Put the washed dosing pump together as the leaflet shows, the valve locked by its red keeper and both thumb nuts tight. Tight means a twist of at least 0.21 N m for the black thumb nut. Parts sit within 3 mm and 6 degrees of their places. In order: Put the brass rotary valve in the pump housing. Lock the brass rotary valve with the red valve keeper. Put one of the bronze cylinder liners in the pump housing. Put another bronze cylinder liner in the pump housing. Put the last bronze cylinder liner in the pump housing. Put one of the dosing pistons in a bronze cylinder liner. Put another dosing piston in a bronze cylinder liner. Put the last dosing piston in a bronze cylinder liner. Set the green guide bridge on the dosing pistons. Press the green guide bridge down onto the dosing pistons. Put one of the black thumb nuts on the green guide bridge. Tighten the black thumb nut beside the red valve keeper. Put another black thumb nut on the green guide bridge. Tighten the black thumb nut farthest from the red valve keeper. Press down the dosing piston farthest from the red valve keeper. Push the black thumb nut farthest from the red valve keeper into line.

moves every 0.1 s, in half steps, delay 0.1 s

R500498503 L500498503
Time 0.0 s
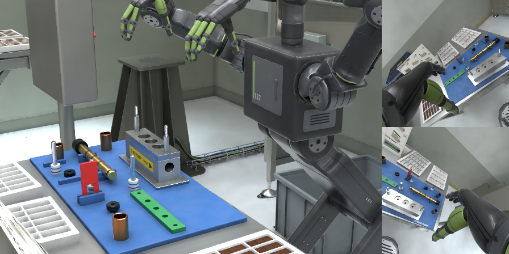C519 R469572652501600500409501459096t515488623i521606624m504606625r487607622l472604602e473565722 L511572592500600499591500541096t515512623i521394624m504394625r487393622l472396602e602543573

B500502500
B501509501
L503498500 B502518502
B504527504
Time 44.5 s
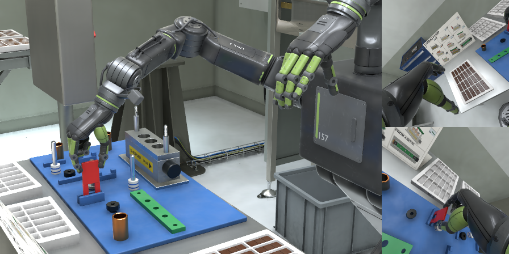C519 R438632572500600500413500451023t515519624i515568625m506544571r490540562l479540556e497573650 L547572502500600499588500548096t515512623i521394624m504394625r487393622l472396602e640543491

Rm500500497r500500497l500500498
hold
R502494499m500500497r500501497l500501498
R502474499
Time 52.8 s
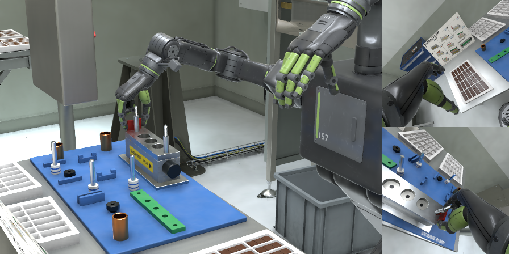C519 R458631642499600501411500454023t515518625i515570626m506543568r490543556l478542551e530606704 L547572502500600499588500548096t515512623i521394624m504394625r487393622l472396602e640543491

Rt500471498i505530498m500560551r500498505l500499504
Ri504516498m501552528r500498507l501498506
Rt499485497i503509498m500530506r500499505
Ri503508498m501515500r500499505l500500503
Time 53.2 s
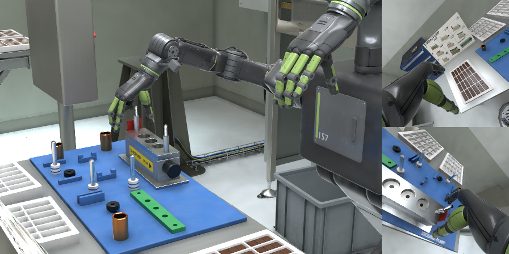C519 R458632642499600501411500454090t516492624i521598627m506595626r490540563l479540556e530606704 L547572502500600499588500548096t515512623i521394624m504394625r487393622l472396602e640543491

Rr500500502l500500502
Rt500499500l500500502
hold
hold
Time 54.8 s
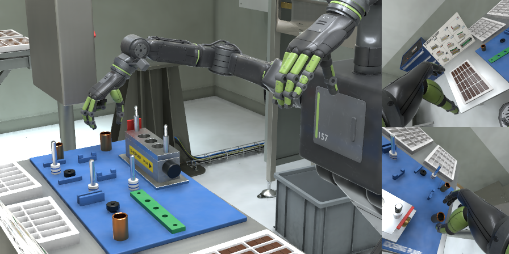C519 R438634655501600500410501456055t515513624i523582625m506584625r490540566l479539559e524600700 L547572502500600499588500548096t515512623i521394624m504394625r487393622l472396602e640543491

Rt500496500i500502500m500500501r500500501l500500501
Rm500501500
hold
hold
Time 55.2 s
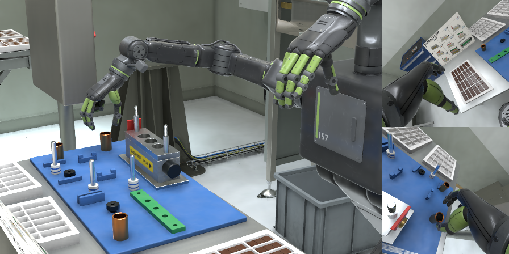C519 R437635656500600500410500456055t515513624i523583625m507583625r490540566l478539560e523600700 L547572502500600499588500548096t515512623i521394624m504394625r487393622l472396602e640543490

hold
R503510503t500506500i500495500m500495500
R504522507t500506500
R504532507502500499500i500495500m500495500
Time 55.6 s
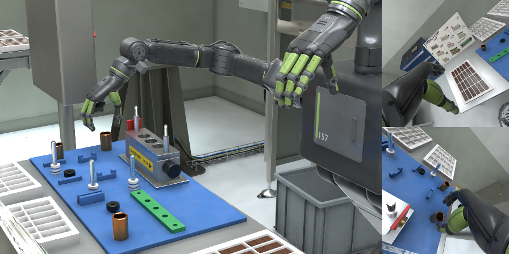C519 R437637656500600500410500456053t515513624i523581625m507581625r490540566l478539560e524601700 L547572502500600499588500548096t515512623i521394624m504394625r487393622l472396602e640543490

R504532505t500504500i500495500m500495500
R504530501t500504500i500495500m500495500
R502522499m500495500
R501512498t500503500i500495500m500495500
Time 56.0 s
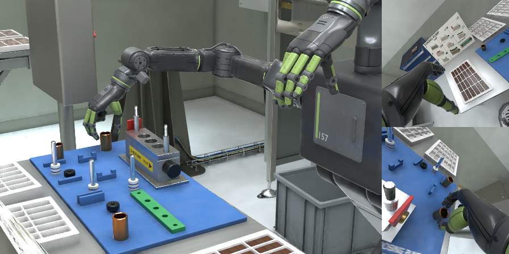C519 R437644657500600500410500456041t515519624i523575625m506575625r490540566l478539560e525602701 L547572502500600499588500548096t515512623i521394624m504394625r487393622l472396602e640543490

Rt500503500i500496500m500495500
Rt500504500i500496500m500495500
Ri500496500m500495500
Rt500504500i500496500m500495500
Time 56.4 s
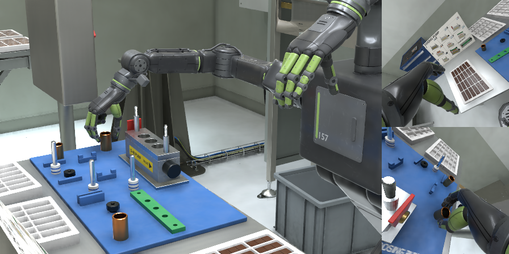C519 R437645657500600500410500456032t515522624i523570625m506569625r490540566l478539560e525603701 L547572502500600499588500548096t515512623i521394624m504394625r487393622l472396602e640543490

Rt500504500i500496500m500501500
Rt499504500i500496500m500501500
Rt499499500i500496500
Rt500501500i501500500m500499500
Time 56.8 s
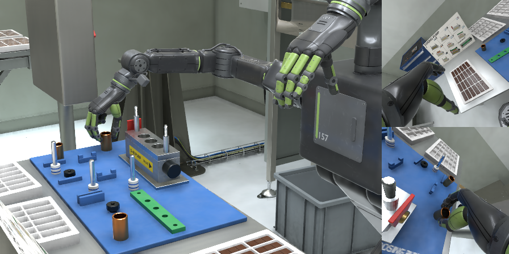C519 R437645657500600500410500456028t515525625i523566625m506569626r490540566l478539560e525603701 L547572502500600499588500548096t515512623i521394624m504394625r487393622l472396602e640543490

Rt501506499i500498499m500496499r500500499l501500499
R502498499t501513497i499496499m500494498r500500497l501500497
Rt501516496i499494498m500493497
Rt501510498i499496499m500495498r500500497
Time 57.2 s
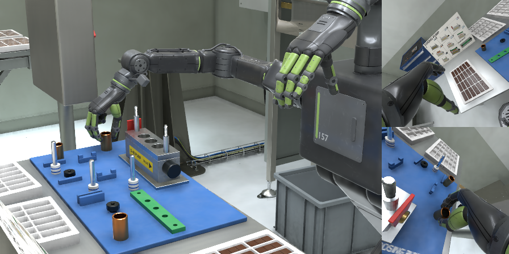C519 R437645657500600500410500456025t515526624i524565625m507567625r490540565l479539558e525603701 L547572502500600499588500548096t515512623i521394624m504394625r487393622l472396602e640543490

Rt501509498r500500497l501500497
Rr500500497
Rr500500497
Rr500500497l500500498
hold
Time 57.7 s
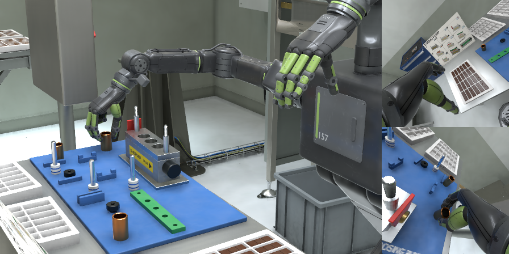C519 R437645657500600500410500456025t516526624i523565625m507567625r490540560l479539554e525603701 L547572502500600499588500548096t515512623i521394624m504394625r487393622l472396602e640543490

Rr500501497l500500498
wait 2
R501476498t500509498r499501499l500501499
R505452494500498500500
R520426482500490500500
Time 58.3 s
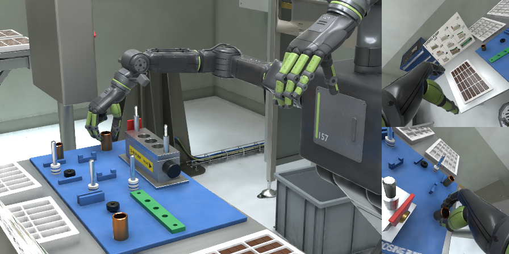C519 R437644657500600500410500456025t516526624i523565625m507567625r490541557l479539552e525602701 L547572502500600499588500548096t515512623i521394624m504394625r487393622l472396602e640543490

R536410467500484500500t500510498r500501499l500501499
R544400458500478500500t501511497i500495499m499494498
R546402456500476500500t501513497i500494499r500501499l500501499
R546406456500476500500m499493498r500501499
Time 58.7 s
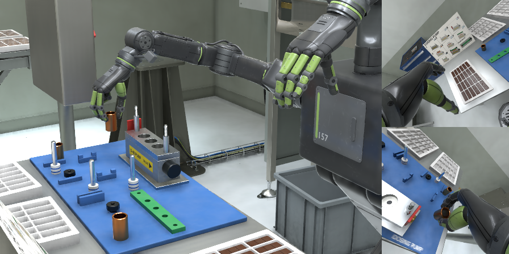C519 R443626651500600500415500447025t515526624i524565625m507567625r490542556l478541551e524600701 L547572502500600499588500548096t515512623i521394624m504394625r487393622l472396602e640543490

R546408456500476500500i499494498e490462486
R550414450500474500500e488462487
R559428445500470500500e488470487
R560484441501468498500e497492497
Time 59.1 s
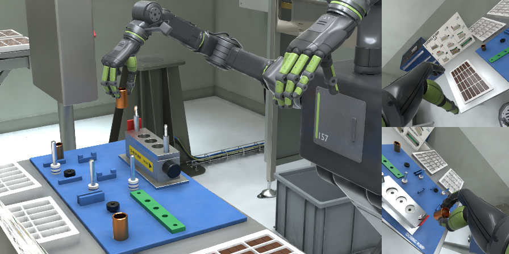C519 R453607641499600499427499432024t515527624i524565625m506567625r490543556l478541551e522594698 L547572502500600499588500548096t515512623i521394624m504394625r487393622l472396602e640543490

R555538445499470498500
R542576457499478498500
R529590471499484498500
R516572485
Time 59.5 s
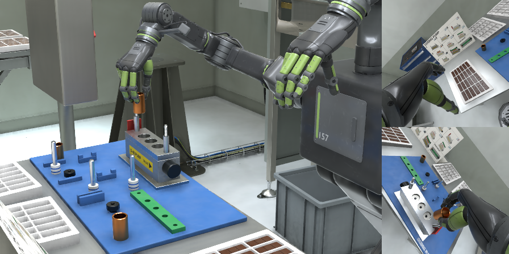C519 R464612630500600500443500418024t515527624i524565625m506567625r490543556l478541551e522596699 L547572502500600499588500548096t515512623i521394624m504394625r487393622l472396602e640543490

R507542494
R501518498
hold
hold
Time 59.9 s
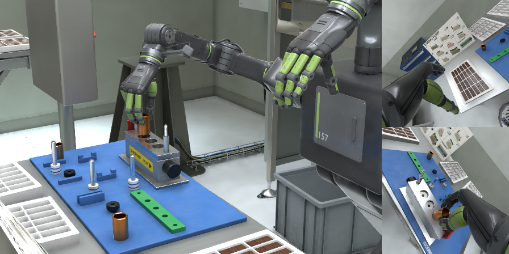C519 R466623628500600499446500416024t515527624i524565625m506567625r490543556l478541551e525600701 L547572502500600499588500548096t515512623i521394624m504394625r487393622l472396602e640543490

hold
R502498499499500502500
R504502499500500506500
R504506499502500508500
R504508499
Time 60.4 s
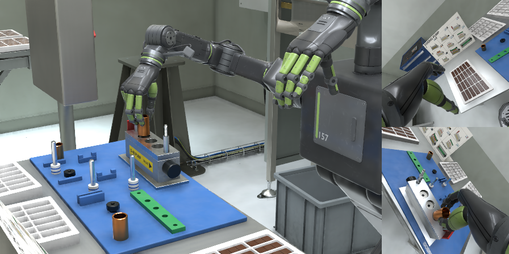C519 R466624628498600499446498416024t515527624i524565625m506567625r490543556l478541551e525601701 L547572502500600499588500548096t515512623i521394624m504394625r487393622l472396602e640543490

R502508499
R501506498
R501506498
R502508499
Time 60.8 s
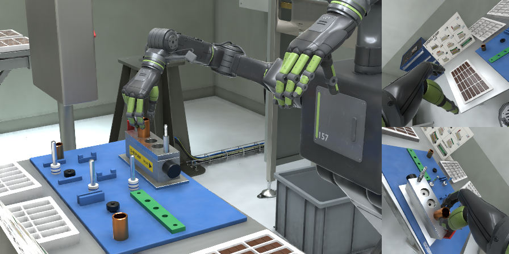C519 R467626628497600500446498416024t515527624i524565625m506567625r490543556l478541551e526602702 L547572502500600499588500548096t515512623i521394624m504394625r487393622l472396602e640543490

R502508499
R501506498
R501506498
R501508498
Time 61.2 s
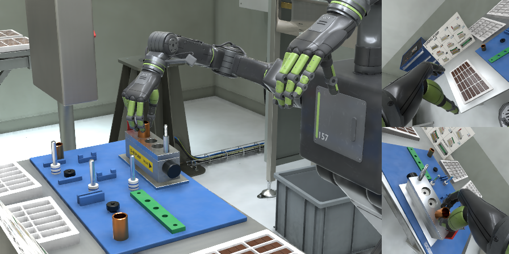C519 R467628628497600500446498416024t515527624i524565625m506567625r490543556l478541551e527602702 L547572502500600499588500548096t515512623i521394624m504394625r487393622l472396602e640543490

R502506499
R502496499
hold
hold
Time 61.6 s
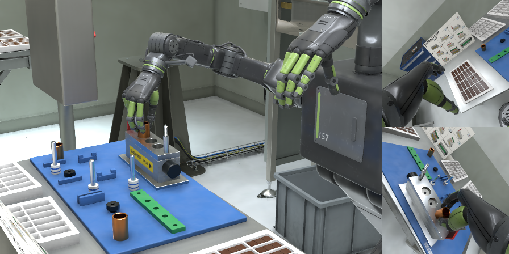C519 R467628628496600500446498416024t515527624i524565625m505567625r490543556l478541551e527602702 L547572502500600499588500548096t515512623i521394624m504394625r487393622l472396602e640543490

hold
hold
hold
Rt500508498i499496499m501496499
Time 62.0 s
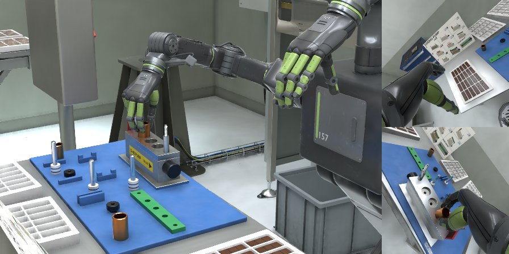C519 R467628628497600500446498416024t515527624i524565625m505567625r490543556l478541551e527602702 L547572502500600499588500548096t515512623i521394624m504394625r487393622l472396602e640543490

Rt500502500i500499500m500499500
Rt500498500i500502500m500501500
Rt500496500i500504500m499504500
Rt500494500i500507500m500507500r500500501l500500501
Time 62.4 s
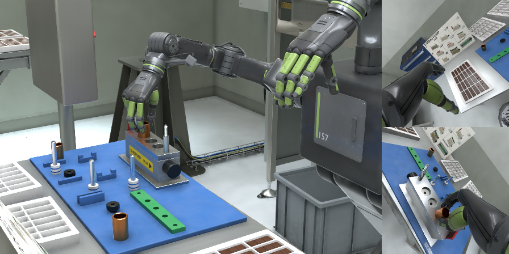C519 R467628628497600500446498416027t515525624i524566625m506568626r490543556l478541551e527602702 L547572502500600499588500548096t515512623i521394624m504394625r487393622l472396602e640543490

Rt500484499i500516500m500517499r500500503l500499503
Rt500487500m501513500r500497505l501497504
Rt500491500r500498506l501498505
Rr500499503l500499503
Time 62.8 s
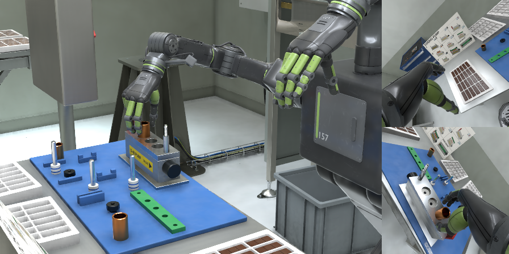C519 R467628628497600500446498416056t515511624i524581625m506583625r490541559l478539554e527602702 L547572502500600499588500548096t515512623i521394624m504394625r487393622l472396602e640543490

Rr500500502l500500502
Rr500500502l500500502
hold
Rr500500502l501500502
R501492498r500500502l501500502
R499478498r500500502
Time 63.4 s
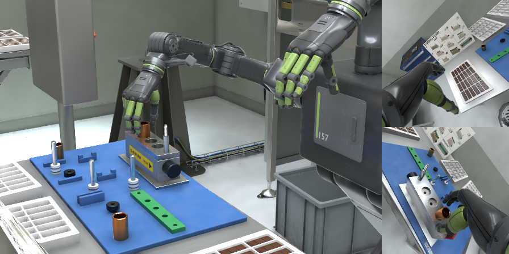C519 R467628628497600500446498416058t515510624i524583625m506584626r490540564l478539558e527602702 L547572502500600499588500548096t515512623i521394624m504394625r487393622l472396602e640543490

R494452500l500500501
R482432501500504500500
R452424501499510498500
R424438503499514498500
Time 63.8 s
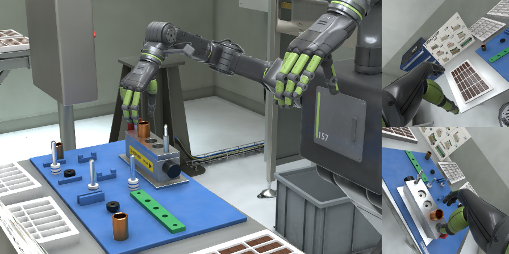C519 R465619629496600500445498417058t515510624i524583625m506584626r490540566l479539559e524599700 L547572502500600499588500548096t515512623i521394624m504394625r487393622l472396602e640543490

R406482504499516498500
R396526507502518499500
R395548510500520500500e464478462
R396554509500520500500
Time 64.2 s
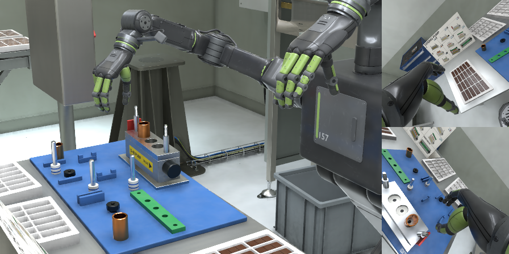C519 R445615630499600500435499424058t515510624i524583625m506584626r490540566l479539559e515591692 L547572502500600499588500548096t515512623i521394624m504394625r487393622l472396602e640543490

R396554509500520500500
R398558507500518500500
R396558507498518501500
R406552506498518501500
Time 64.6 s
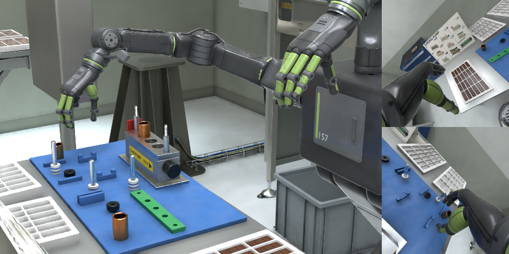C519 R422627633500600500425500434058t515510624i524583625m506584626r490540566l479539559e506588681 L547572502500600499588500548096t515512623i521394624m504394625r487393622l472396602e640543491

R435538504501514502500
R465520502501508502500
R486506502
hold
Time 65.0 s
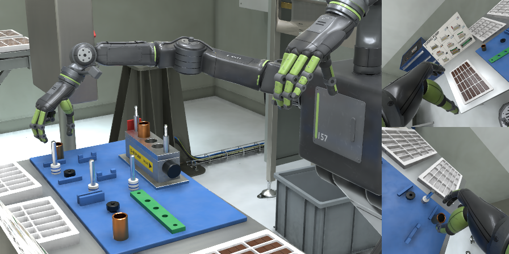C519 R407635634501600499419500442058t515510624i524583625m506584626r490540566l479539559e497591668 L547572502500600499588500548096t515512623i521394624m504394625r487393622l472396602e640543491

hold
hold
hold
hold
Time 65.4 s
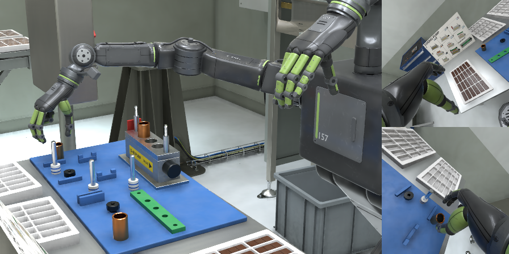C519 R406636634500600499418500442058t515510624i524583625m506584626r490540566l479539559e497591667 L547572502500600499588500548096t515512623i521394624m504394625r487393622l472396602e640543491

hold
R504496501
R505494503
hold
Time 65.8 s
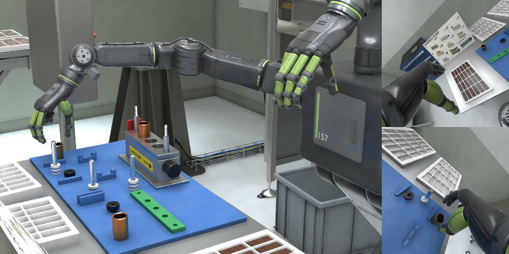C519 R406636634500600500418500442058t515510624i524583625m506584626r490540566l479539559e497591667 L547572502500600499588500548096t515512623i521394624m504394625r487393622l472396602e640543491

hold
R504508505t500503500i500497500m500497500
R505520511t500505500i500494501m500495500
R506528513t500505500i500495500m500495500e505502511
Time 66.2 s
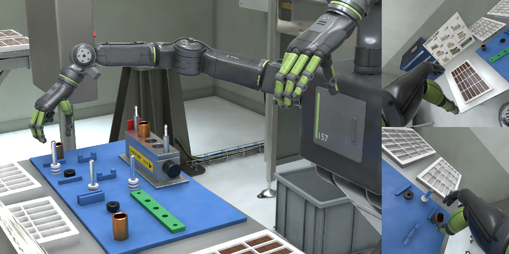C519 R407636635500600500418500442058t515510624i524583625m506583626r490540566l479539559e497591668 L547572502500600499588500548096t515512623i521394624m504394625r487393622l472396602e640543491

R505530509t500505500i500495500m500495500e502504508
R503526503502500501500t500504500i500495500m500495500e502512506
R504520501t500504500i500495500m500495500e499510504
R504510499t500504500i500495500m500494500
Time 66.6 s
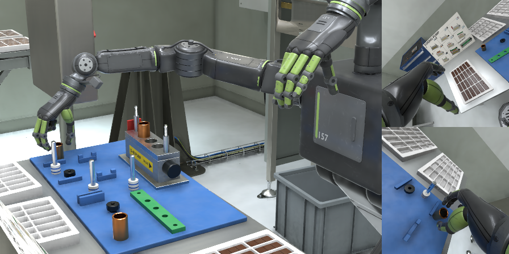C519 R407643637500600500418500442045t515516624i524576625m506577626r490540566l479539559e498593670 L547572502500600499588500548096t515512623i521394624m504394625r487393622l472396602e640543490

R502500499t500504500i500495500m500495500
Rt500504500i500495500m500494500
Rt500504500i500495500m500494500
Rt500504500i500495500m500494500
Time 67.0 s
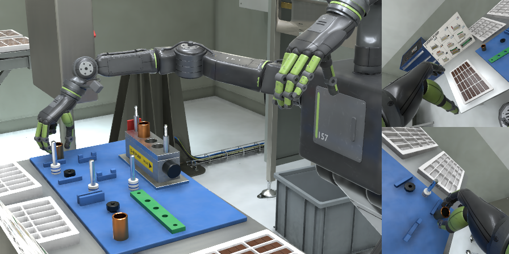C519 R407645637500600501418500442034t515521624i524570625m506570626r490540566l479539559e498594670 L547572502500600499588500548096t515512623i521394624m504394625r487393622l472396602e640543490

Rt500504500i500495500m500494500
Rt500505500i500495500m500499500
Rt500501500i499499500m500498499
Rt500507498i499498499m500496498l500500499
